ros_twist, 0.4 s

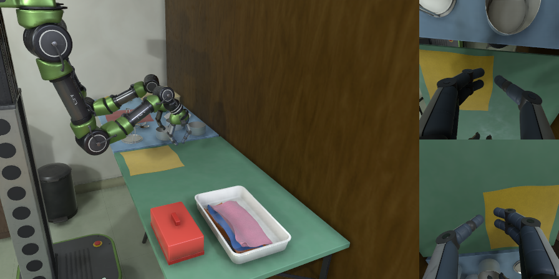R 555 -100 920, -1 0 -100, -100 0 1, 17, tips 0 -18 146, 12 16 147, -12 16 146. L 554 99 920, -2 0 -100, 100 0 -2, 17, tips 0 18 146, 12 -17 147, -12 -16 146. Base. Camera 121 -1389 1523, 38 83 -40, 91 -40 3

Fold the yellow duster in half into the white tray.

right_twist: {linear: {x: -0.042, y: -0.005, z: -0.016}, angular: {x: 0.00, y: 0.00, z: 0.00}}
right_gripper: {position: 0.044}
right_thumb: {thumb_x: 0.000, thumb_y: -0.033, thumb_z: 0.002}
right_index: {index_x: 0.000, index_y: 0.035, index_z: 0.002}
right_middle: {middle_x: 0.000, middle_y: 0.035, middle_z: 0.000}
left_twist: {linear: {x: -0.042, y: -0.005, z: -0.014}, angular: {x: 0.00, y: 0.00, z: 0.00}}
left_gripper: {position: 0.043}
left_thumb: {thumb_x: 0.000, thumb_y: 0.034, thumb_z: 0.000}
left_index: {index_x: 0.000, index_y: -0.033, index_z: 0.000}
left_middle: {middle_x: 0.000, middle_y: -0.035, middle_z: 0.000}
cmd_vel: {linear: {x: 0.000, y: 0.002}, angular: {z: 0.000}}
